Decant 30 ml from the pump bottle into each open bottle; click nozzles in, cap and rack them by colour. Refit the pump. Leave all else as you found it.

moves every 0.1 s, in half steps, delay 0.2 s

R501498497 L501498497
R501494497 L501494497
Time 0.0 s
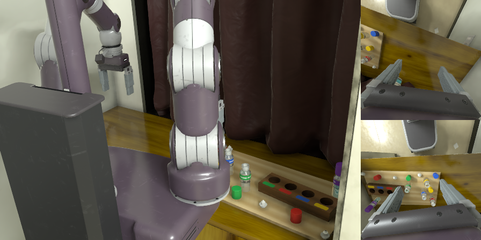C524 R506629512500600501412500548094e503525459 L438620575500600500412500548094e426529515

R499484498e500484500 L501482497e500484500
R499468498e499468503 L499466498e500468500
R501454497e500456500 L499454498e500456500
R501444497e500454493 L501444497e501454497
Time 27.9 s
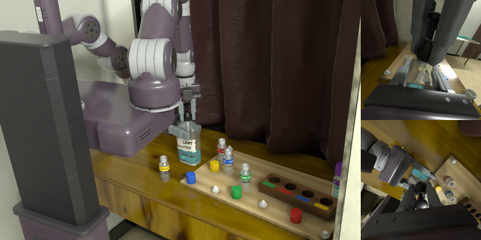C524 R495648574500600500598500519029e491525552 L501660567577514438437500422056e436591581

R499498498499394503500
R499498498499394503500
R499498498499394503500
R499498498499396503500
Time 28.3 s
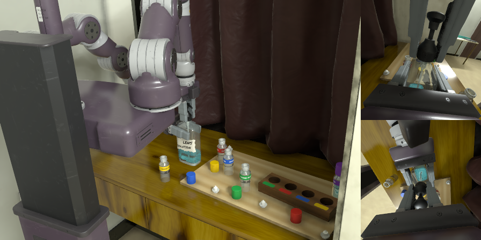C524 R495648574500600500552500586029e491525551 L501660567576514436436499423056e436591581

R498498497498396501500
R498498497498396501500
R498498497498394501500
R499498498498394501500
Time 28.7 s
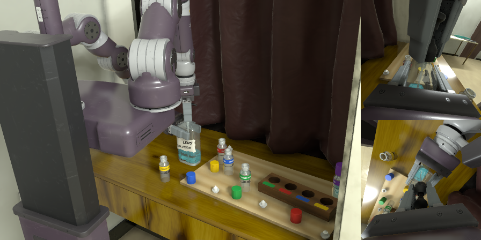C524 R495648574500600501478499598029e490525551 L501660567576514436436499423056e436591581

R499498498498394501500
R499498498498394501500
R500498496498394501500
R500498496498396501500
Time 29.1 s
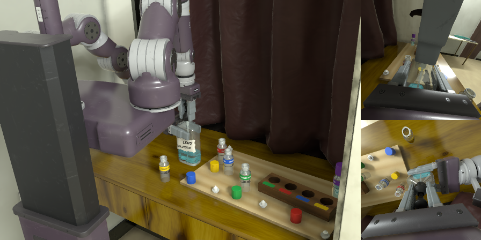C524 R495648574500600501416500555029e491525551 L501660567576514436436499423056e436591581

R500498496497394499500
R499498498497394499500
R499498498497394499500
R499498498498394501500
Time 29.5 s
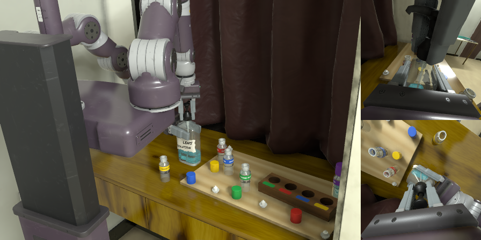C524 R495648574500600501400500491029e491525551 L501660567576514436436499423056e436591581

R501498497498394501500
R501498497500396500500
R501498497500396500500
R501498497499394498500
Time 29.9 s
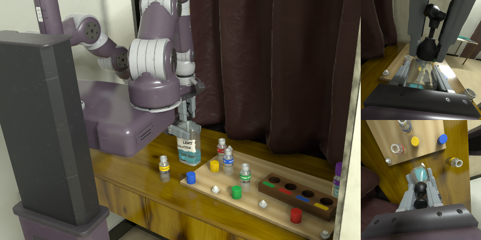C524 R495648574500600500443500418029e491525551 L501660567576514436436499423056e436591581

R499498498499394498500
R499498498500394500500
R499498498498394501500
R501498497500396500500
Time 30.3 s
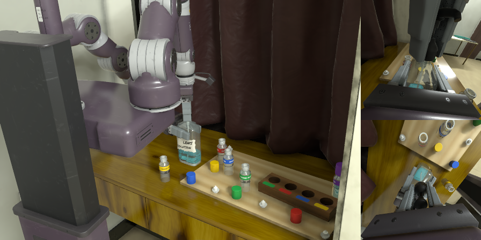C524 R495648574500600501506501400029e490524550 L501660567576513436436499423056e436592581

R501498497500398500500
R501498497500412500500
R499498498500432500500
R499498498499460498500
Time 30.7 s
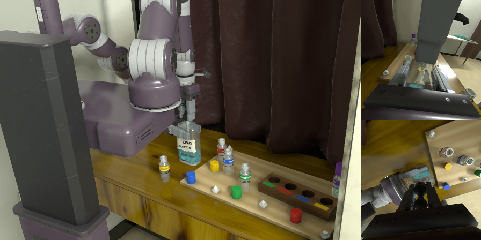C524 R495648574500600501578501438029e491524550 L501660567576514436436499423056e436591581

hold
hold
hold
R501498497500500500540
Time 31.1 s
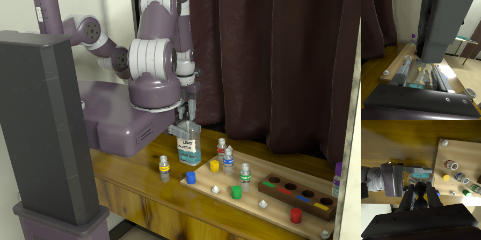C524 R495648574500600500591500459029e490524550 L501660567576513436436500423056e436592581

R501498497500500500540
R499498498499500498540
R499498498499500498528
hold
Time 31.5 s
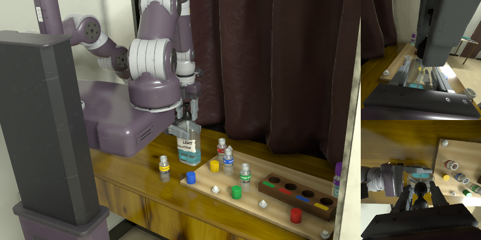C524 R495647574500600501591500459060e491524550 L501660567576514436436500423056e436591581

R499500498
hold
hold
hold
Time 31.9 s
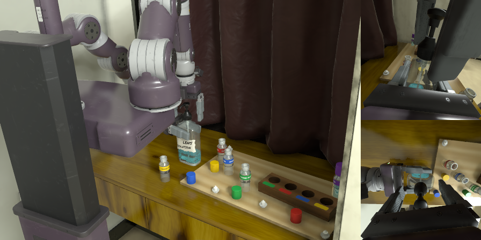C524 R495648574500600500591500459088e490525550 L501660567576514436436500423056e436591581

hold
R499498498500514500500
R499498498500540500500
R499498498500566500500
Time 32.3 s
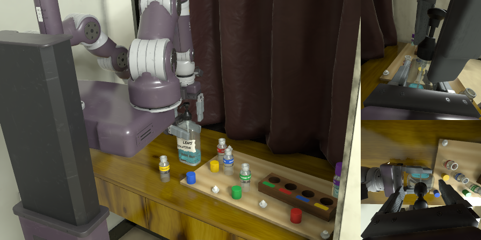C524 R495648574500600500591500458088e490525550 L501660567576514436436500423056e436591581

R499498498500588500500
R499498498500602500500
R499498498499606498500
R499498498499606498500
